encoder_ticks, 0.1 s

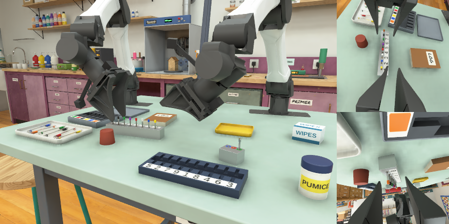R joints 11 22 99 43 47 -70, 440 -139 49, 5 71 -70, -100 7 -1, 50. L joints 20 35 86 49 43 104, 431 0 94, -14 -73 -67, -98 18 1, 21. Camera 997 200 205, -92 -32 -23, -32 95 -1
2170,2303,3179,2541,2578,1256,50,2276,2448,3022,2608,2532,3235,21

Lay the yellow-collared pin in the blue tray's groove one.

2174,2306,3180,2534,2579,1259,47,2276,2448,3022,2608,2532,3235,21
